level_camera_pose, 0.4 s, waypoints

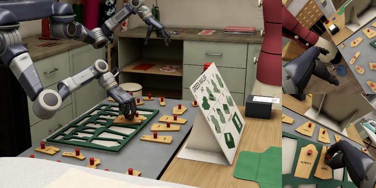R -59 564 1555, 11 99 6, 81 -6 -58, 7, tips 15 36 124, 24 61 125, 6 57 126, -10 40 63, -21 39 57. L 79 323 1995, 0 100 0, -93 0 36, 96, tips 15 12 123, 23 -106 124, 6 -106 125, -10 -40 66, -21 -39 60. Base. Camera 612, 0 29 96, 100 1 0
R485641639511599506581494442007t500500500i500500500m500500500r500500500l500500500 L520581749500600500407500536096t500500500i500500500m500500500r500500500l500500500 B500500500

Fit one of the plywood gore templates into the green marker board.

R485644639504600499582496442000t500503499i499499500m500499499r500500501 Lm499500500l500500501
